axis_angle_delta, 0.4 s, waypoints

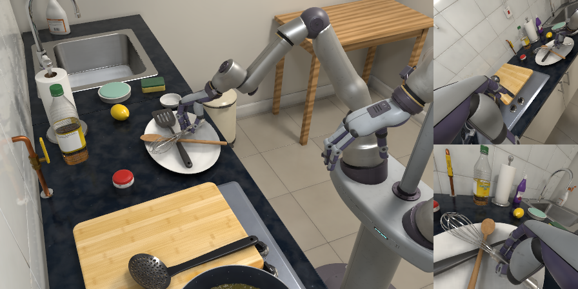R 556 -471 953, 28 19 -94, 63 -78 3, 18, tips 17 30 137, 24 66 138, 5 64 138, -13 61 134. L 381 119 1219, 0 0 -100, -93 37 0, 106, tips 17 12 136, 28 -115 137, 6 -116 138, -18 -116 134. Camera 943 616 1810, -32 -71 -63, -91 42 -1

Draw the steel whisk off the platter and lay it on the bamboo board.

right position: 0.0 0.0 0.0; gripper: 0.1; thumb: 0.0 1.3 -0.2; index: 0.0 -0.4 -0.1; middle: 0.0 -0.5 -0.2; ring: 0.0 -0.1 0.0
